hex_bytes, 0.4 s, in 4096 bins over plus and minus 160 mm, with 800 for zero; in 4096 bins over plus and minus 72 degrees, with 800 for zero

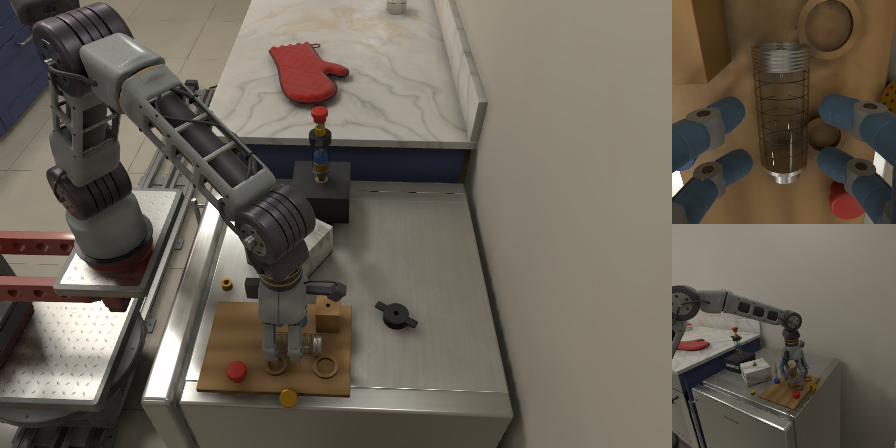R -76 696 449, 0 100 -1, -6 -1 -100, 43, tips 18 -30 146, 18 29 146, -18 29 146, -18 -29 146. Base. Camera 746, 0 70 71, 100 0 0

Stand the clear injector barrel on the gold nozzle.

7FE7FC8AD8008008009F5800800800800800800800800800800800800800800800
